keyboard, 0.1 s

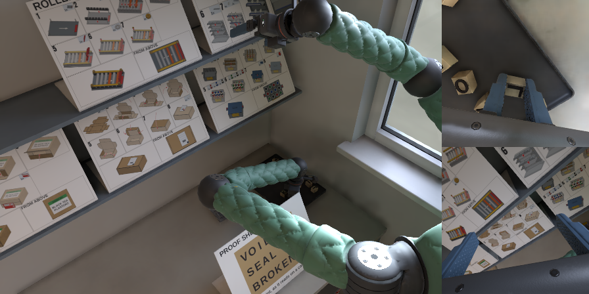R 57 498 981, -61 51 60, 79 46 41, 110. L 258 1413 1184, 0 100 0, -26 0 -97, 25. Base. Camera 1442, -3 67 74, 100 5 0

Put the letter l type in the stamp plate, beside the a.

L> r10 x25
